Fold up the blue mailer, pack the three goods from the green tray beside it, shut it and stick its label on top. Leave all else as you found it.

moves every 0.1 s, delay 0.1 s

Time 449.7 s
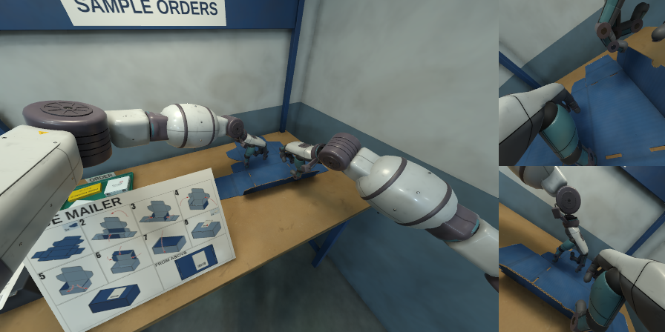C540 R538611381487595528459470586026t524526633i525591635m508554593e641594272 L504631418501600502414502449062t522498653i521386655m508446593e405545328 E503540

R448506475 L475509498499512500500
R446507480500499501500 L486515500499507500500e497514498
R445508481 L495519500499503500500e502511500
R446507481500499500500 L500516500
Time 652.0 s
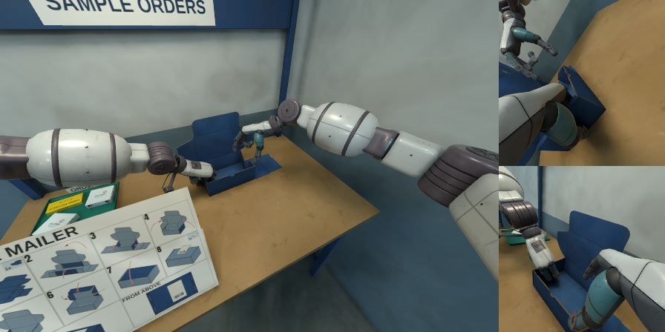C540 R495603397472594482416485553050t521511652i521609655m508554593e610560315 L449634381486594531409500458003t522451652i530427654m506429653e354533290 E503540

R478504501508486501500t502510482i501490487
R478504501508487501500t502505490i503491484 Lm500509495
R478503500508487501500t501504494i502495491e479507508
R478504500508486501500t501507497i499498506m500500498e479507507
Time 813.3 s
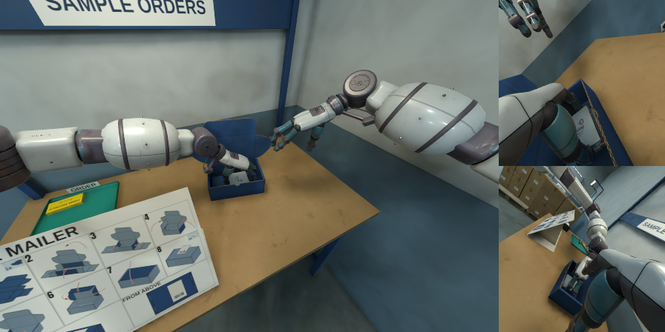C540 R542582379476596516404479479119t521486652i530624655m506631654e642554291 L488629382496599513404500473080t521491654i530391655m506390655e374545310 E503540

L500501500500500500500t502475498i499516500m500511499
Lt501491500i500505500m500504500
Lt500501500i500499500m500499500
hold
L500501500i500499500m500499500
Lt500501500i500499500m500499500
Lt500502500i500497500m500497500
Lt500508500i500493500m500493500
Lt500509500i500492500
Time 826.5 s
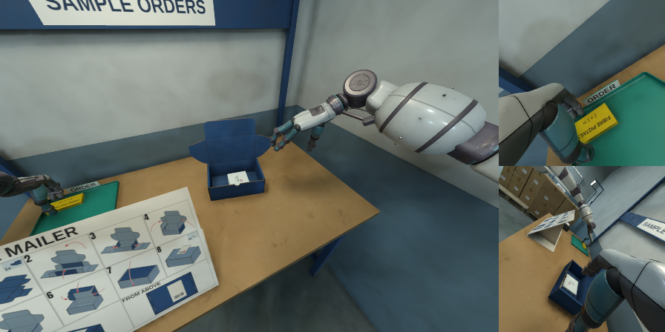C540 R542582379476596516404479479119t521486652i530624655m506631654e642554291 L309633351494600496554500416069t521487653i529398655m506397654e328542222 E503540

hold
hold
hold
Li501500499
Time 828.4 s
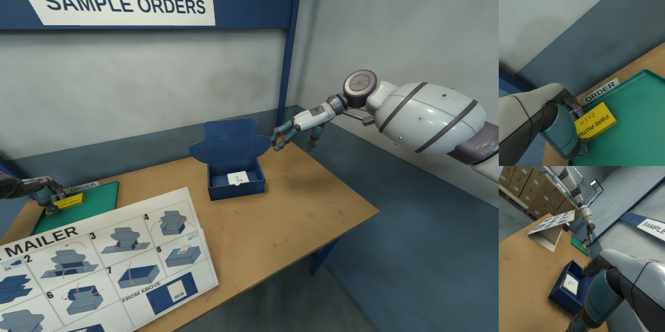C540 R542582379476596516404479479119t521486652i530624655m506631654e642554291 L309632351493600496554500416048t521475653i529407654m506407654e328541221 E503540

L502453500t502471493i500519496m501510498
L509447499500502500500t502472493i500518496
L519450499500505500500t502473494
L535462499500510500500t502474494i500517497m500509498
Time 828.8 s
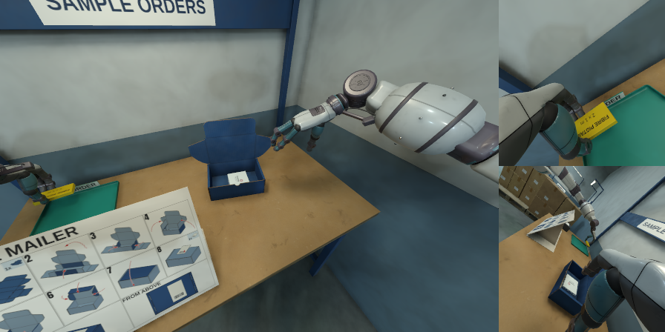C540 R542582379476596516404479479119t521486652i530624655m506631654e642554291 L311613351493600497553501415048t521475653i530407654m506407654e328540216 E503540

L549476498500513501500e500501491
L557487498500515501500t502475494i499516497e499502494
L559491498500516501500e500502497
L559491498500516500500e500500500
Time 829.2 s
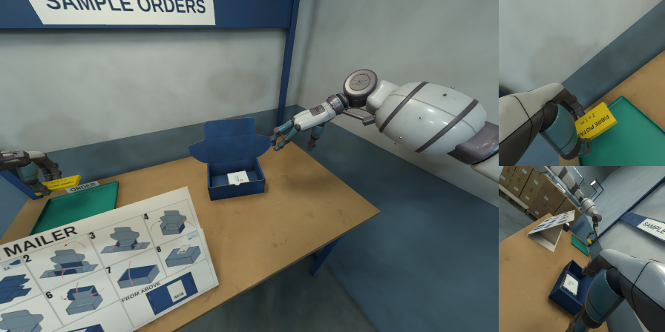C540 R541581379476596516404479479119t521486652i530624655m506631654e642553291 L330603351491600498536502407048t521475653i530407655m506407655e328540213 E503540

L560492497500516500500i500516497e500500502
L560493497500516500500e500499505
L560493497500516500500e500499508
L560493498500516500500e501499511
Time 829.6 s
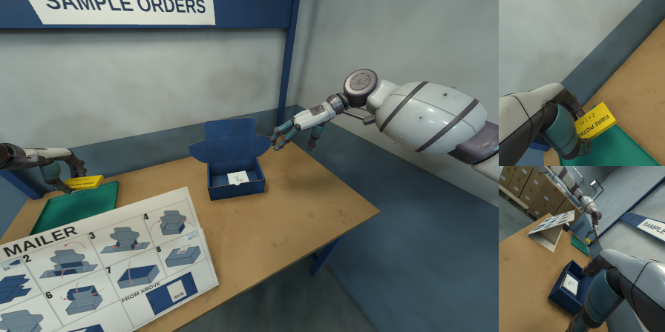C540 R542581379476596516404479479119t521486652i530624655m506631654e642553291 L354600350489599501515503401048t521475653i530407655m506407655e328540215 E503540

L560493498500516500500e501499514
L559492498500516501500e500498517
L559492498500516501500e501498520
L559492497500516500500
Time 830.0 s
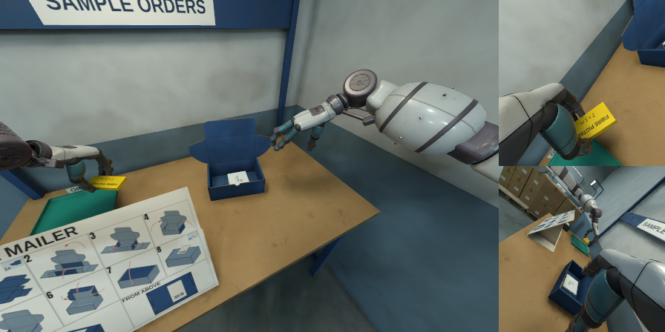C540 R542581379476596516404479479119t521486652i530624655m506631654e642554291 L379597350488599504492503400048t521475653i530407655m506407655e328540221 E503540

L559493497500516500500
L558493499500516500500
L558494501500516501500
L557496504500516501500
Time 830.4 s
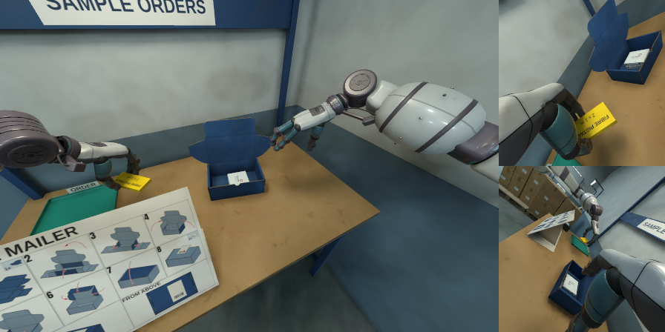C540 R542581379476596516404479479119t521486652i530624655m506631654e642554291 L403594349488599507470503405048t521475653i530407655m506407655e329539233 E503540

L556498507500516500500e508493543
L554502512500516500500
L552503517500515500500
L549507520500515501500
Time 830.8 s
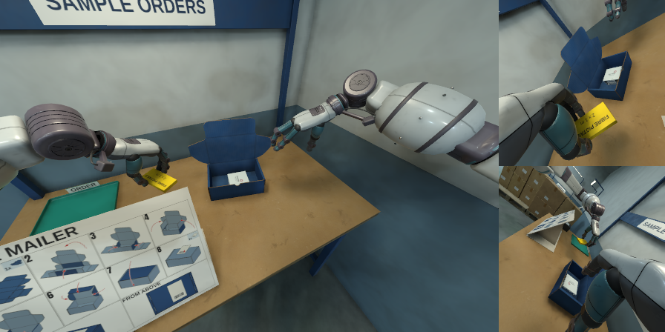C540 R542582379476596516404479479119t521486652i530624655m506631654e642554291 L426594353488599510449502414048t521475653i530407655m506407655e334536252 E503540

L547508523501515501500
L545509525501515500500e521497547
L544510526500514500500
L543510528501514500500
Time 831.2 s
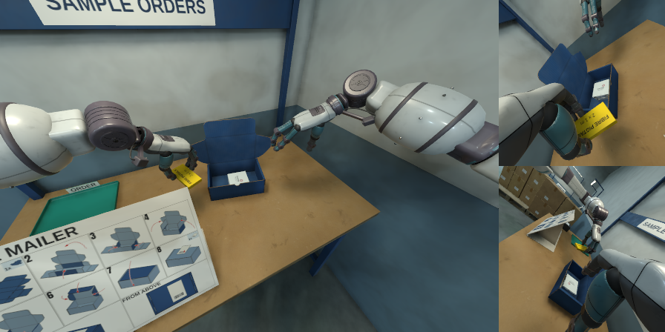C540 R542582379476596516404479479119t521486652i530624655m506631654e642554291 L445597363489599512432502427048t521475653i530407655m506407655e342535272 E503540

L544511528501514500500
L543512527501514501500e531500544
L543511527501514501500e532500542
L543510527501514500500e532502539
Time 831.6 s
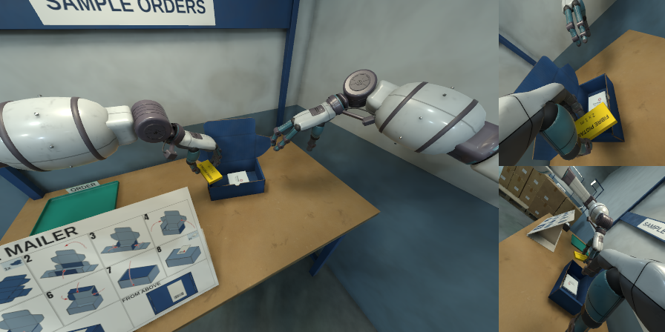C540 R542582379476596516404479479119t521486652i530624655m506631654e642554291 L463602375490598515419500442048t521475653i530407655m506407655e355536291 E503540

L543512527501514500500e536505539
L543511528501514501500
L542510527501513501500
L528508517501509500500
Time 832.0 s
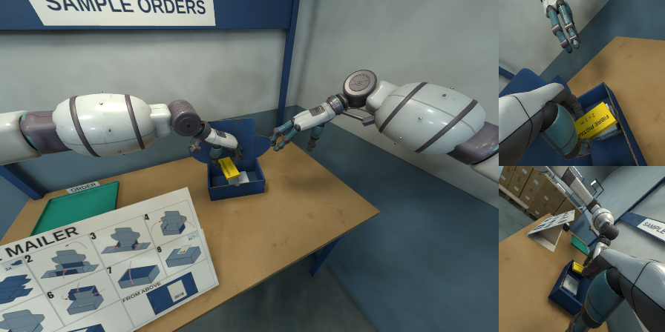C540 R542582379476596516404479479119t521486652i530624655m506631654e642554291 L481607387492598517409499459048t521475653i530407655m506407655e370538307 E503540

hold
L499499500
hold
hold
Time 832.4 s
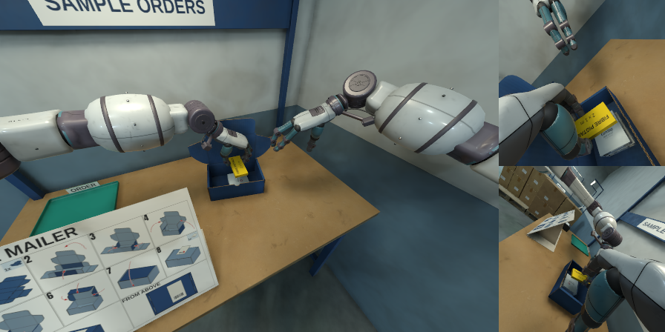C540 R542582379476596516404479479119t521486652i530624655m506631654e642554291 L486608390493598518407500464048t521475653i530407655m506407655e372539309 E503540

hold
hold
hold
hold
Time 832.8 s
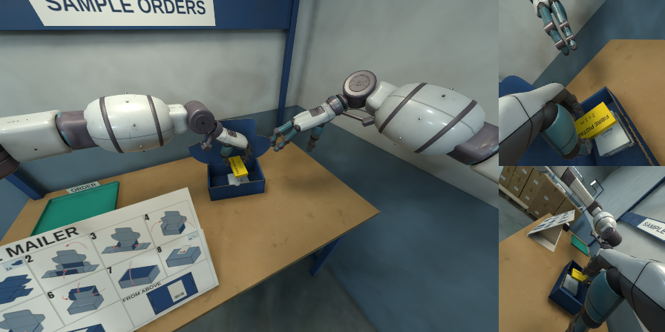C540 R542582379476596516404479479119t521486652i530624655m506631654e642554291 L486608389493598518407500464048t521475653i530407655m506407655e372539308 E503540

hold
hold
hold
hold
hold
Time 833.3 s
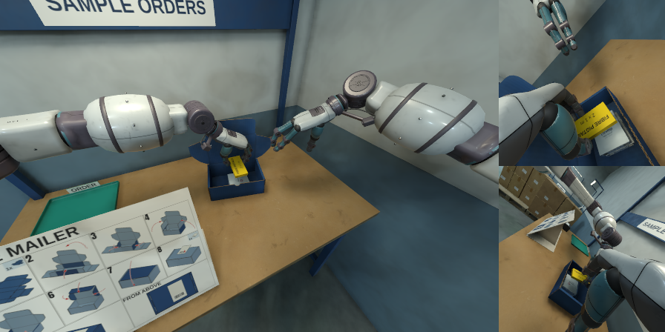C540 R542582379476596516404479479119t521486652i530624655m506631654e642554291 L486608390493598518407500464048t521475653i530407655m506407655e372539309 E503540

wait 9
L500510502
L499520503
L499528502e502509502
L499528501
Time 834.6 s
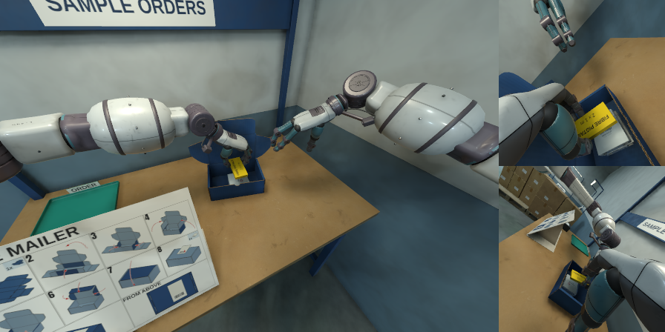C540 R542582379476596516404479479119t521486652i530624655m506631654e642554291 L485613390493598518407500464048t521475653i530407655m506407655e373542309 E503540

L500524500
L500518500
L500514500500500500500
L500512500
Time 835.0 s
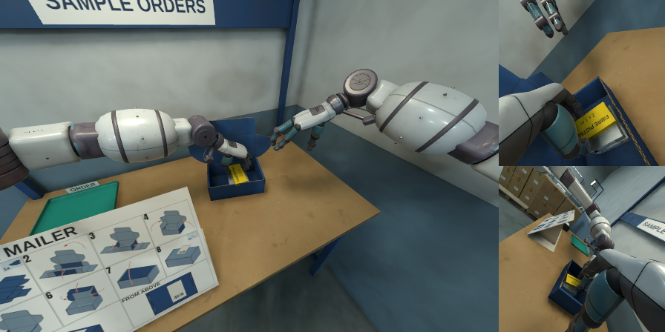C540 R542581379476596516404479479119t521486652i530624655m506631654e642553291 L485622390493598518407500464048t521475653i530407655m506407655e374545309 E503540

L500507500
hold
hold
hold
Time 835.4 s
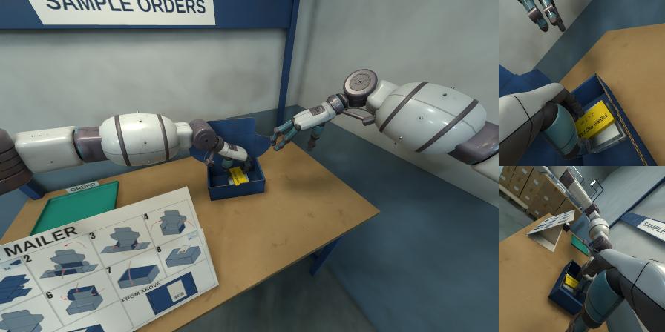C540 R542581379476596516404479479119t521486652i530624655m506631654e642553291 L485624390493598518407500464048t521475653i530407654m506407655e374546309 E503540

hold
Lt502477495
Lt501489498i500508499m500504499
Lt500501500i500500501m500499500
Li500499500
Li500499500m500499500
Lt500499500i500499500m500499500
Lt500501500i500498500m500498500
Lt500505500i500494500m500494500
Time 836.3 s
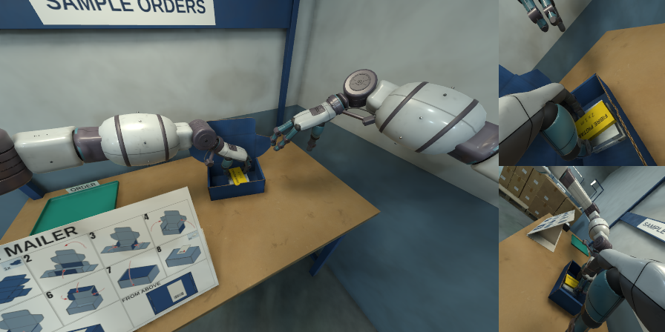C540 R542581379476596516404479479119t521486652i530624655m506631654e642553291 L485624390493598518407500464053t521479653i530405655m506405655e374546309 E503540

Lt500509500i500490500m500492500
Lt500509500i500488500
Lt500505500i500490499
Li500496500
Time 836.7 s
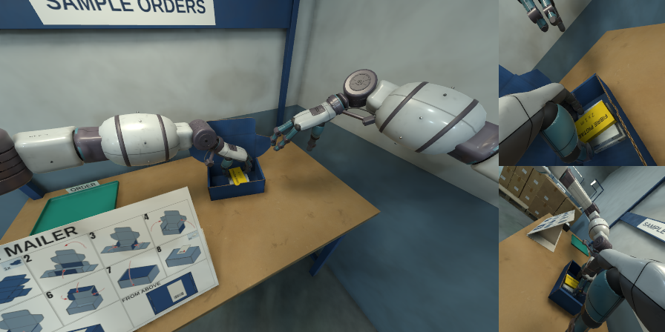C540 R542581379476596516404479479119t521486652i530624655m506631654e642553291 L485624390493598518407500464072t521487653i530393655m506397655e374546309 E503540

Lt500499500i500503500
Li500505500
Li500505500
hold
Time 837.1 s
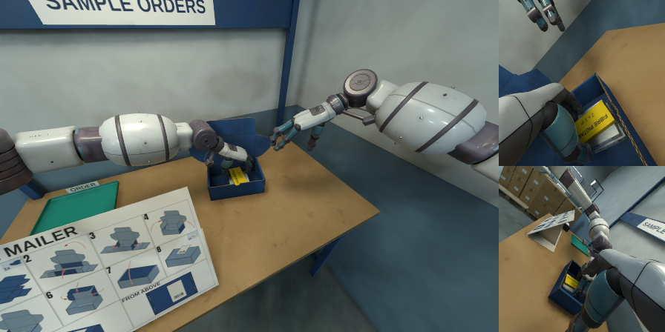C540 R542581379476596516404479479119t521486652i530624655m506631654e642553291 L485624390493598518407500464069t521486653i530397654m506397655e374546309 E503540

hold
L500494500
L500485500
L500477500e498486499
L500475499
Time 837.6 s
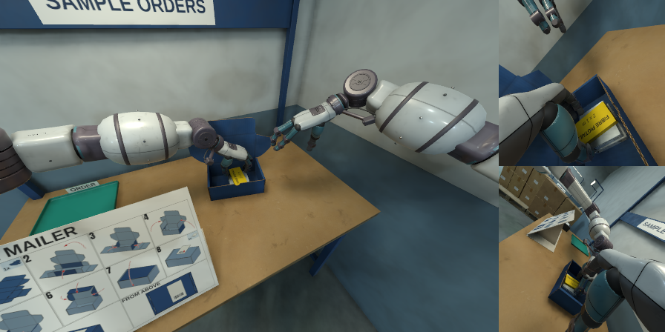C540 R542581379476596516404479479119t521486652i530624655m506631654e642553291 L485620390493598518407500464069t521486653i530397655m506397655e373544309 E503540

L500481500
L500492500
hold
hold
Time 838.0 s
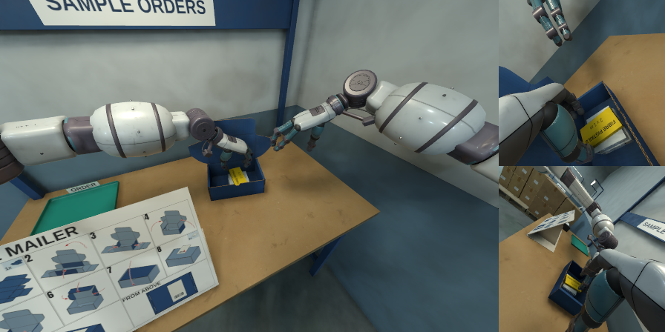C540 R542582379476596516404479479119t521486652i530624655m506631654e642554291 L485614390493598518407500464069t521486653i530397655m506397655e373541309 E503540

hold
hold
L496487494500500499500
L491474487500500497500
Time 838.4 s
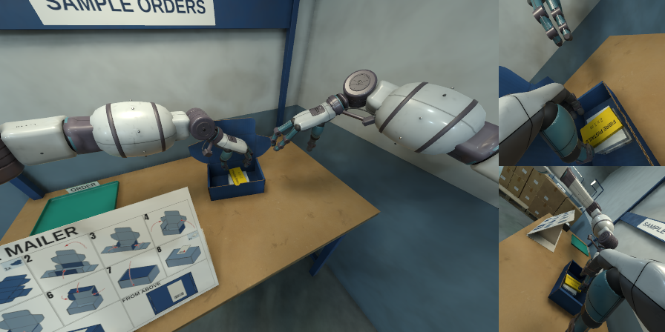C540 R541582379476596516404479479119t521486652i530624655m506631654e642554291 L485613389494598518407500464069t521486653i530397655m506397655e372541308 E503540

L484467480501500495500
L479471474500499494500e470493472
L477472471500499493500e467493467
L478473471500500492500e466495464
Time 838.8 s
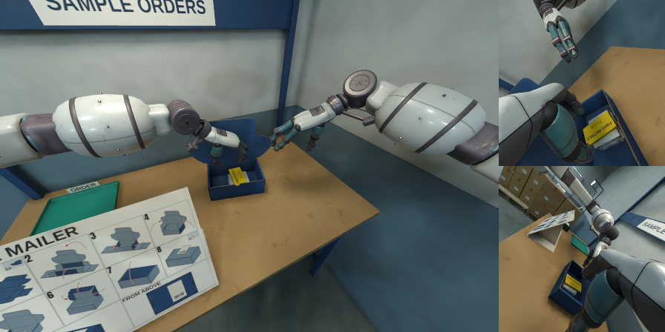C540 R542582379476596516404479479119t521486652i530624655m506631654e642554291 L478600380501598519407508463069t521486653i530397655m506397655e360538297 E503540

L478475470500500492500
L479476473500500493500
L487483483
L495494493
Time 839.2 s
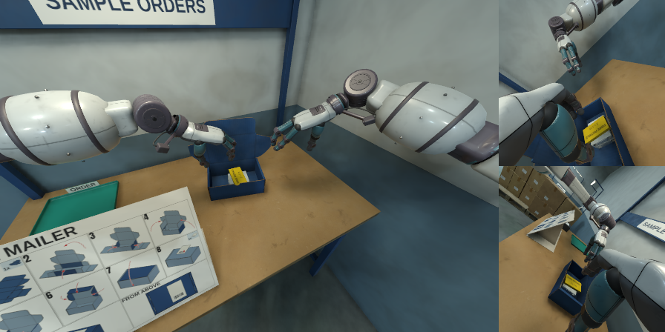C539 R542581379476596516404479479119t521486652i530624655m506631654e642554291 L470590369510597520409517463069t521486653i530398655m506397655e350537284 E503540

L500500500499500500500
hold
L500501501
hold
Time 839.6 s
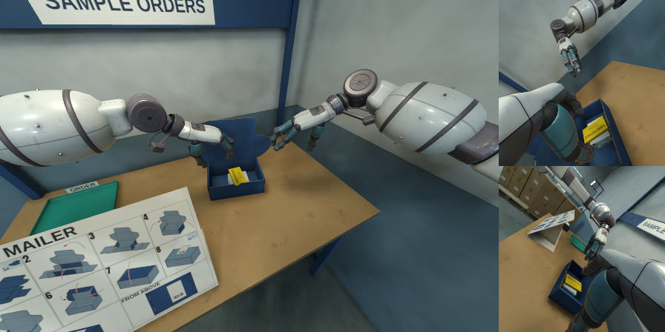C540 R542581379476596516404479479119t521486652i530624655m506631654e642553291 L470590369510598520409517463069t521486653i530398655m506397655e349537283 E503540

hold
L499499499
hold
L500500500
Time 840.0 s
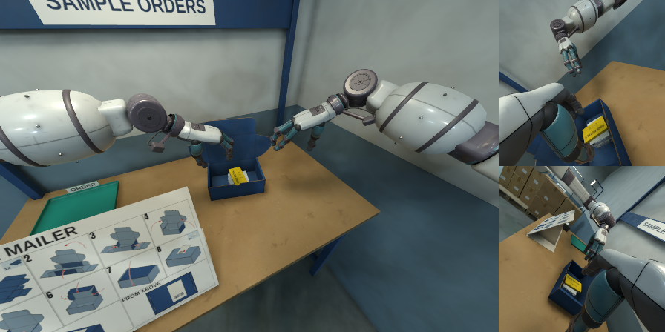C540 R542581379476596516404479479119t521486652i530624655m506631654e642553291 L470590369510598520409517463069t521486653i530398655m506397655e349537283 E503540

hold
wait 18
R487495503500495500500t500509502i500500499m500495501 L485491497501506499500
R474490507500490500500t500512502i500497500m500492501 L470483494502512499500t501494500i500504500m500502500
R468488511500488500500t500515501i500494499m500489500e469496531 L460479494503515499500t500499500i500501500e483500474
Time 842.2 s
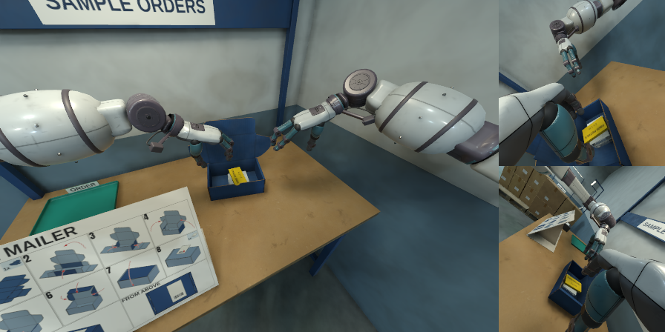C540 R538580379475596515406479475114t521490653i529622656m506628654e637554296 L466588368512597520407518468069t521486653i530398655m506397655e346538279 E503540

R471490515501488500500t500512500i500496498m500489500e468494530 L461481495503516499500t501496500i500503500e487500479
R478492518502487501500t500510500m500489500e467494529 L468482501503516499500t500501500i501500500m500501500e492501488
R483494520502487501500t500510500i500497499m500489500 L476485506503516499500i500501500
R486495523502488501500t500510500i500494500m500489500 L482487514503516499500i500499500
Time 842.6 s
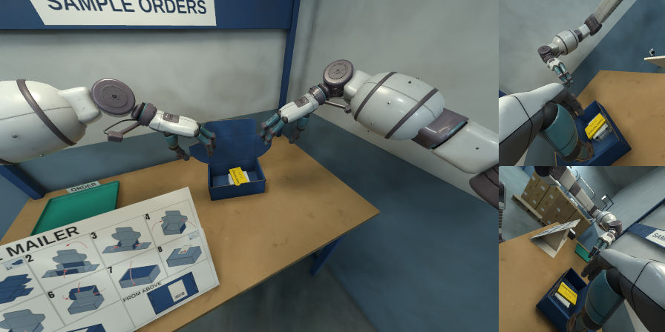C539 R528576386471595512412479458089t522506653i529615655m506614655e625552308 L453580367518596522403520490063t521483653i530400655m506399655e343539273 E503540

R486495524502488501500t500504500i500491500m500489500 L485489519502516500500
R486496524502488501500t500503500i500489500m500495500 L490492524502515500500
R487496525502488501500t500503500i500490500m500495500 L494493527503515500500
R489497525503488501500i500495500 L498494530503516499500e522500532
